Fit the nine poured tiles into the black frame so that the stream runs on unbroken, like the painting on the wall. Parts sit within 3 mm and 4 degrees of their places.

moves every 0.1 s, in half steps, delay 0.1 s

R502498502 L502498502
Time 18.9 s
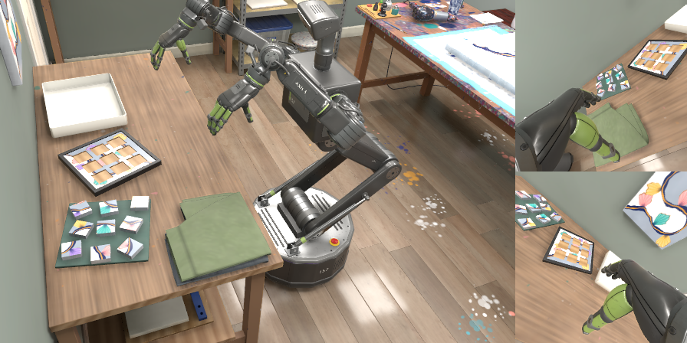C540 R434695626501600500409501459096t515488623i521606624m504606625r487607622l472604602e471684701 L491685524500600500591500541096t515512623i521394624m504394625r487393622l472396602e572682520

R502494502 L502494502
R502486502e500488500 L502486502e500488500
R502474502e500476500 L502472502e500474500
R502462502e500464500 L502460502e500464500
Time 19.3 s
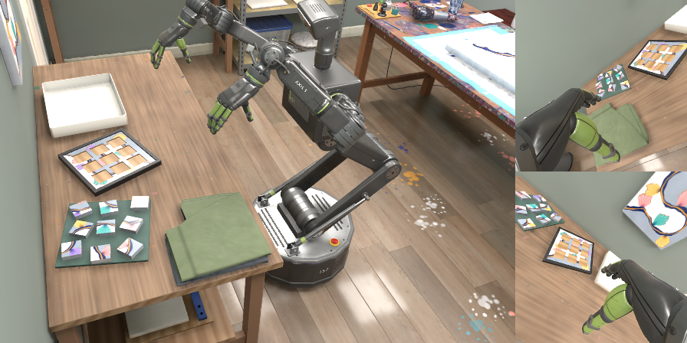C540 R434693626501600501409501459096t515488623i521606624m504606625r487607622l472604602e471683700 L491683524500600500591500541096t515512623i521394624m504394625r487393622l472396602e572681520

R502454502e500458498 L502452502e498458502
R502448502e501454496 L502446502e495454503
R502452502e500458498 L502452502e498458502
R502456502e500460500 L502458502e500460500
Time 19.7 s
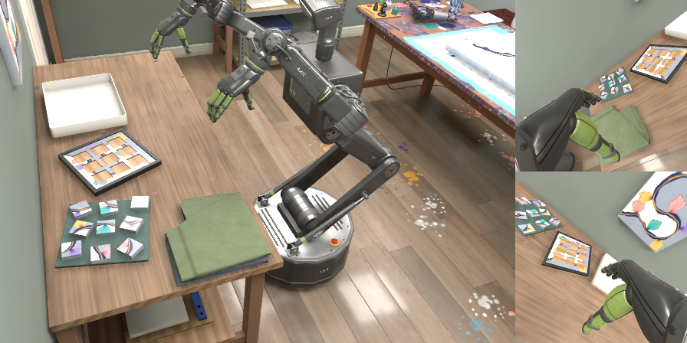C540 R434683626501600501409501459096t515488623i521606624m504606625r487607622l472604602e471675700 L491673524500600500591500541096t515512623i521394624m504394625r487393622l472396602e572672520

R502458502e500460500 L502458502e500460500
R502458502e500460498 L502456502e498460500
R502460502e500460500 L502460502e500462500
R502458502e500460498 L502460502e500460500
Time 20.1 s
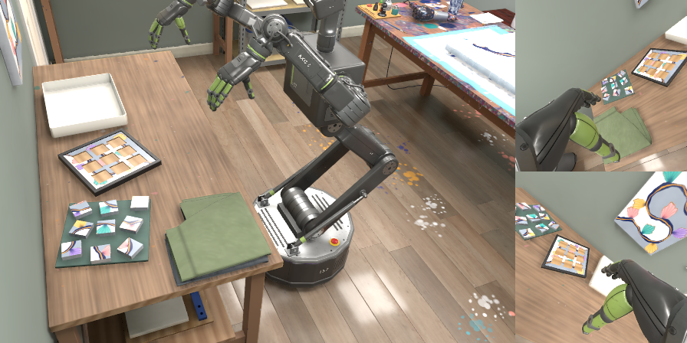C540 R434675626501600501409501459096t515488623i521606624m504606625r487607622l472604602e471666700 L491664524500600500591500541096t515512623i521394624m504394625r487393622l472396602e572663520

R502460502e498462500 L502460502e500462500
R502458502e498460500 L502456502e498460500
R502456502e500458500 L502456502e498458500
R502456502e500458500 L502456502e500458500
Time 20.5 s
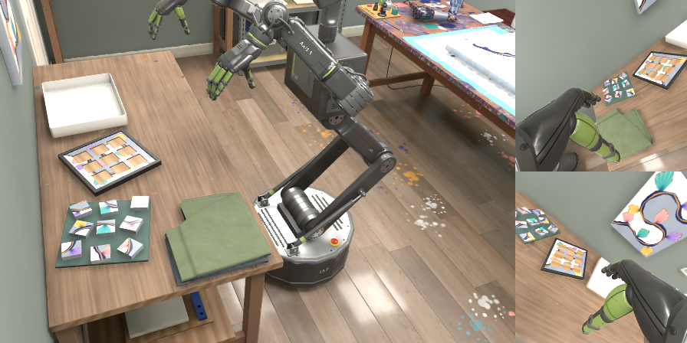C540 R434666626501600501409501459096t515488623i521606624m504606625r487607622l472604602e471657700 L491655524500600500591500541096t515512623i521394624m504394625r487393622l472396602e572655520

R502458502e500460498 L501458504e500460500
R502458502e498462498 L502458502e500460500
R502456502e500460498 L502456502e498458500
R502460502e500460500 L502458502e500460500
